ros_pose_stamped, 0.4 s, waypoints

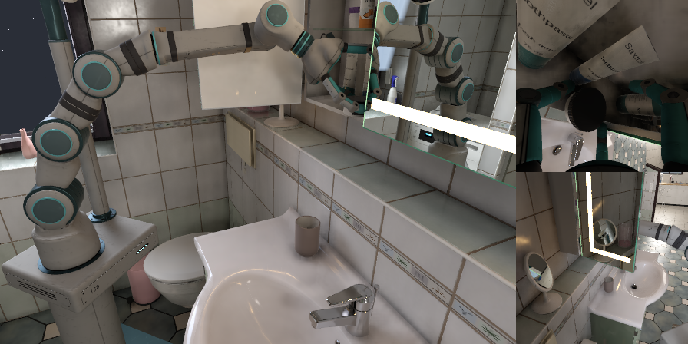R 743 378 1342, 79 23 -57, 52 -75 41, 109, tips 0 -65 179, 56 32 179, -56 32 179. Camera 816 -493 1500, -36 84 -41, 92 38 -2
pose: {position: {x: 0.7427, y: 0.3776, z: 1.3416}, orientation: {x: 0.815, y: 0.350, z: 0.459, w: 0.055}}
gripper: {position: 0.1092}
thumb: {thumb_x: 0.0000, thumb_y: -0.0646, thumb_z: 0.1790}
index: {index_x: 0.0555, index_y: 0.0322, index_z: 0.1788}
middle: {middle_x: -0.0557, middle_y: 0.0323, middle_z: 0.1789}

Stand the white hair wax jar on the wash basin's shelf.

pose: {position: {x: 0.7426, y: 0.3777, z: 1.3410}, orientation: {x: 0.815, y: 0.349, z: 0.459, w: 0.055}}
gripper: {position: 0.0841}
thumb: {thumb_x: 0.0000, thumb_y: -0.0507, thumb_z: 0.1791}
index: {index_x: 0.0444, index_y: 0.0256, index_z: 0.1788}
middle: {middle_x: -0.0446, middle_y: 0.0257, middle_z: 0.1790}
